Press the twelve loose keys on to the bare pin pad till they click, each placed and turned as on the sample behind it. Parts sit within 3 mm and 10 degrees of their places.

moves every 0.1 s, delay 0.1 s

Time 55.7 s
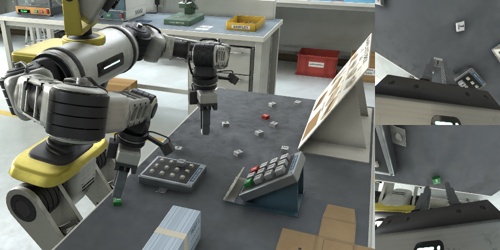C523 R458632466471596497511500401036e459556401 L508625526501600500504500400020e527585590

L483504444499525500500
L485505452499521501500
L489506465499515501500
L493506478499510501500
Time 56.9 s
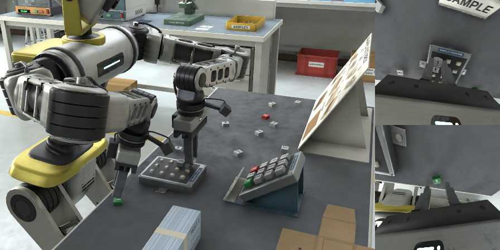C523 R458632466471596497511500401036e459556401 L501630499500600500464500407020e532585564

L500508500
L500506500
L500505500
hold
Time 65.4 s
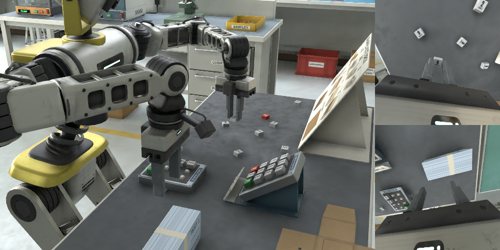C523 R490607431499600501463501407060e430553390 L532626554501600500578500437020e507575622

L464499447499530500500
L464499447499530500500
L464500447500529501500
L464501446500529501500
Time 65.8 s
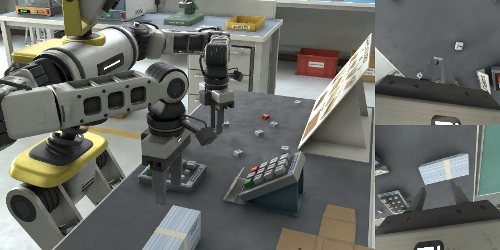C523 R490608428500600500463500407060e429554390 L516625531501600500542500409020e523580602

L464501446499529500500
L463502447499530500500e512493430
L464502448500529500500e506486431
L469503453500526500500
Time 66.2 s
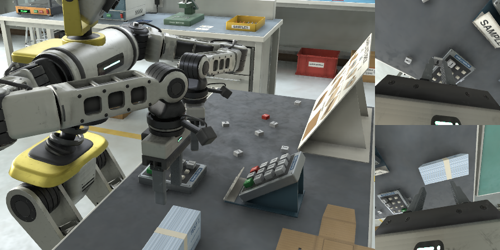C523 R490608428500600500463500407060e429554390 L501626507500600500499500400020e532582571

L474505461499521501500
L481505473499515501500
L488505483499510500500
L495504491
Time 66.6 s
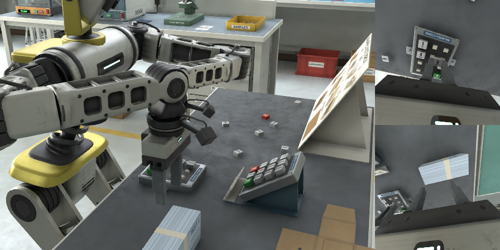C523 R490608428500600500463500407060e429553390 L489628489500600501465501406020e530581547

hold
L500500500
hold
hold
hold
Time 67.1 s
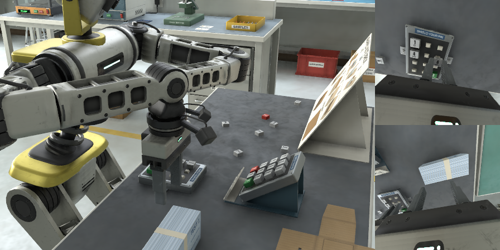C523 R490608428500600500463500407060e429553390 L488628488500600500463500407020e530581546

L501504500
L501508500
L501510500
L500509501
L500507500
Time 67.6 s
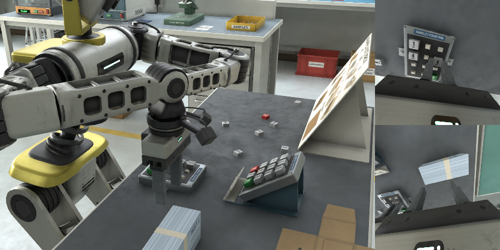C523 R490608428500600500463500407060e429553390 L489632488500600500463500407020e530583547

L500506500
L500505501
hold
hold
L500502501
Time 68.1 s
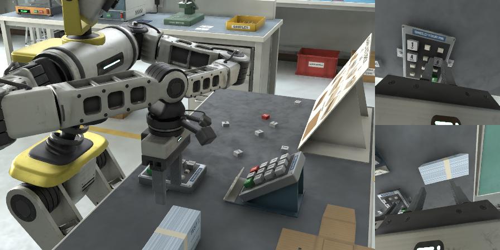C523 R490608428500600500463500407060e429553390 L489633488500600499464500407020e530583547

L500500500
L500499500
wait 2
L500500500
L500501500500500500514
L500501500500500500505
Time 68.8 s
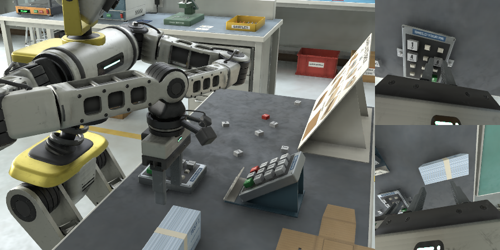C523 R490608428500600500463500407060e429553390 L489633488500600500464500407021e530583547

L500500500
L500494501
L501487502500499500511
L508487509500494500500
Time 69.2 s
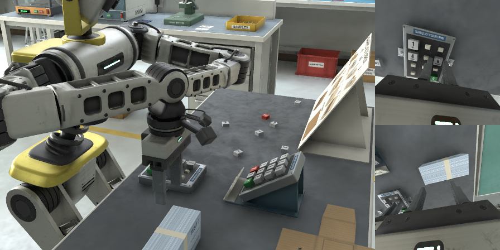C523 R490608428500600500463500407060e429553390 L489631488500600500464500407025e530583547

L515491518500488501500
R501500500 L525494530500481501500
L532495538501476501500
R500500500 L538496545501472502500
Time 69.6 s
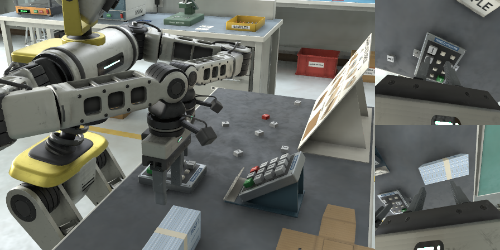C523 R490608428500600500463500407060e429554390 L497627498499600500485500401036e532580557

L541497548500469502500
L541498549500468502500
L541499549500468501500
L542499549500468501500
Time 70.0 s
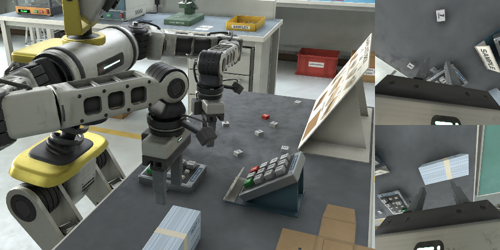C523 R490608428500600500463500407060e429554390 L514626519496600498531499405036e529579587

L542499550500469502500
L542500549500469502500
L541500549499468501500
L541500549499468500500
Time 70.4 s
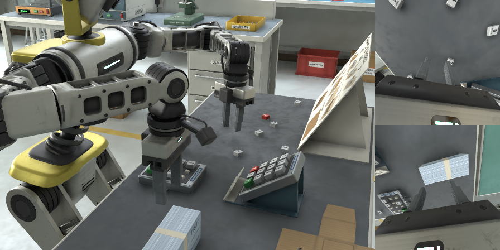C523 R490608428500600500463500407060e429554390 L532625541495600495572500430036e517577611

L542500549499468500500
L542501549499468501500
L542501549499469501500
L542501549499469500500
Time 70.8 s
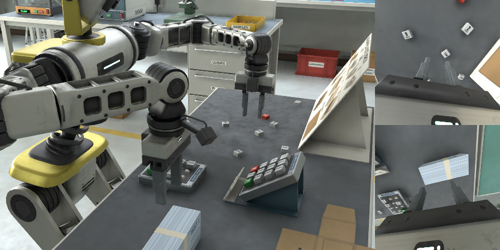C523 R490608428500600500463500407060e429554390 L549626563497600491596501472036e506574623

L542502549499468499500
L541502549499468499500
L542502549499468499500
L542503549499469499500e507500495
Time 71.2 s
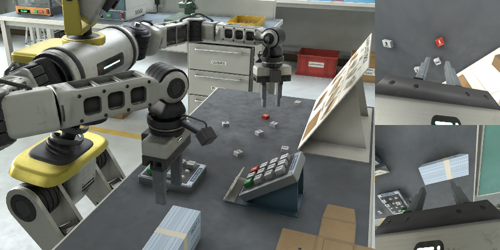C523 R490608428500600500463500407060e429554390 L567626585502599489598500520036e502573626

L542504548499469499500e512499491
L543504548499468499500
L542505546499469498500
L536507540500473498500
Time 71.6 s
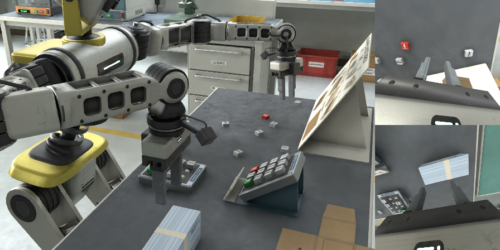C523 R490608428500600500463500407060e429554390 L585628607508599489577501564036e507573622

L531507534500478498500
L522508523500484499500
L515508514501490499500
L508505506501496499500
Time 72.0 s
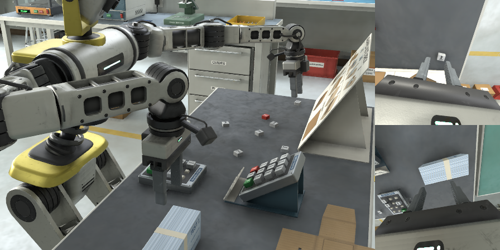C523 R490608428500600500463500407060e429554390 L596632622513599491553501585036e519575609

hold
hold
L501500499
hold
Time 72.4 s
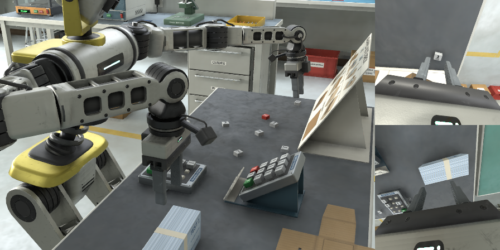C523 R490608428500600500463500407060e429554390 L597632622513599492553500585036e520575608

L501505499
L500515500
L500520500500501500500
L500514500
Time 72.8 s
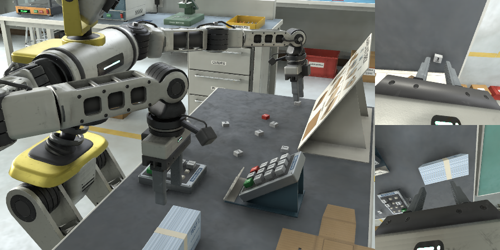C523 R490608428500600500463500407060e429554390 L597637622513599492554500584036e521577606

L500506500500500500464
hold
hold
hold
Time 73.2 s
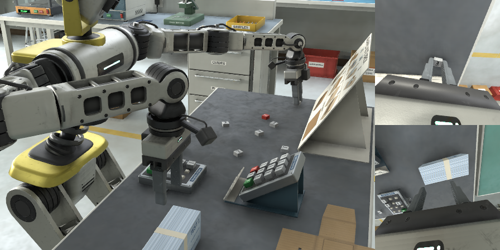C523 R490608428500600500463500407060e429554390 L597639622513599492554500584020e521578606

L500498500
L500493500
L498490497500502500500
L493490490500506500500
L486491482500512500500
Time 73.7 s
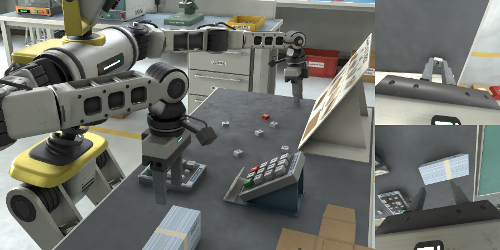C523 R490608428500600500463500407060e429554390 L596636621513599491556500583020e518577610

L478489472500518500500
L471488464500522500500
L465489456499527501500
L462491451499531501500
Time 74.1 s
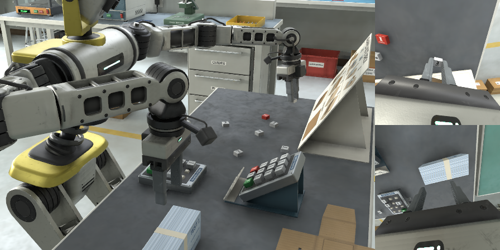C523 R490608428500600500463500407060e429554390 L588632610511599490573499568020e510575619

L461492449499532501500
L460493448499532501500
L460494448499533501500
L460495448500533501500
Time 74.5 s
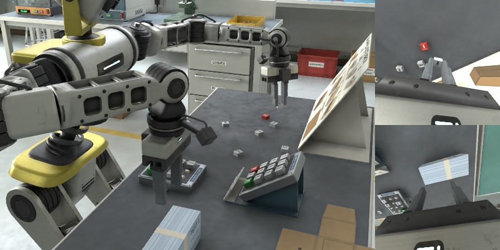C523 R490608428500600500463500407060e429554390 L572628588505599485596499527020e503573625

L461496449500532501500
L461497448499532501500
L461497448499533500500e514501488
L461497448500533500500
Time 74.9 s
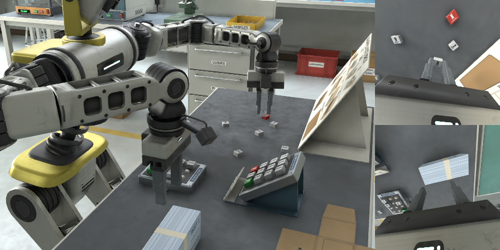C523 R490608428500600500463500407060e429554390 L555627565497599485598500479020e505574624

L461498448500532501500
L460499449500532501500
L461499449499532500500
L461499449499532500500
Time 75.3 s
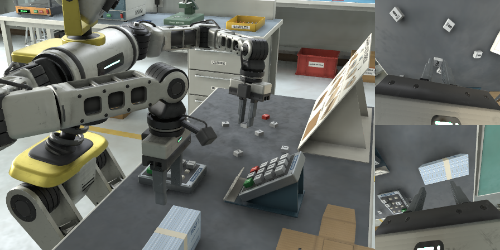C523 R490608428500600500463500407060e429554390 L538626542490599489576500435020e514576614

L461500449500532501500e528505452
L461500449500532501500
L460500449500532500500
L460501449500532500500
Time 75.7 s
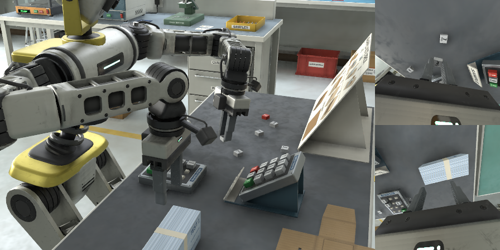C523 R490608428500600500463500407060e429553390 L521625520485599495537500407020e527579594

L461503449499531501500
L462503451499530501500
L466504457499527500500
L472504464499523500500
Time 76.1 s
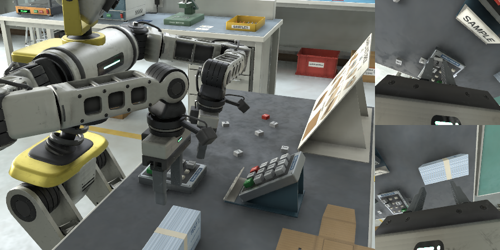C523 R490608428500600500463500407060e429553390 L505627498484599502490501401020e532582565

L481505475499516500500
L488505484500509500500
L495503493500504500500
L499501498
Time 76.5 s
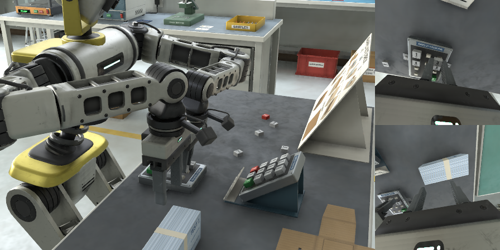C523 R490608428500600500463500407060e429554390 L496629485485599506465500406020e530583549

hold
hold
L499504500
L499508501
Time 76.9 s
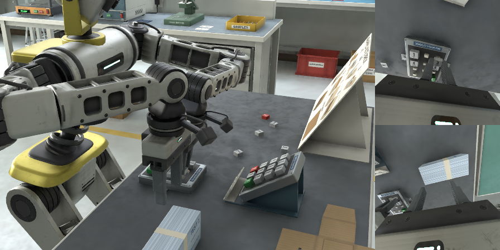C523 R490608428500600500463500407060e429554390 L496629485486599506464500407020e530583548

L499509501
L500508500
L500507500
L500506500
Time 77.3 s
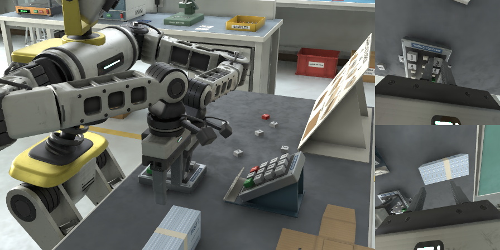C523 R490608428500600500463500407060e429554390 L495633485485599506464500407020e530585549

L500505500
hold
hold
L500502500
L500500500
L500499500
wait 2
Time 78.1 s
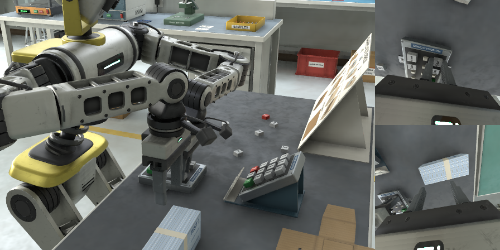C523 R490608428500600500463500407060e429554390 L495633485485599506464500407020e530585549

L500501500
L500502500500500500515
L500502500500500500505
hold
hold
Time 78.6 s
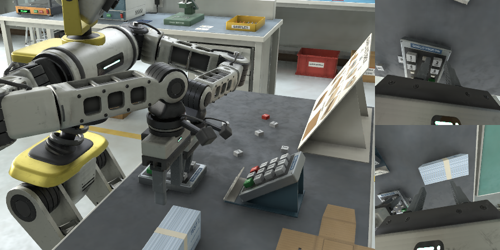C523 R490608428500600500463500407060e429554390 L495633485486599506464500407025e530585549

L500499500
L500493500
L501487501500499500511
L506487508500494500500
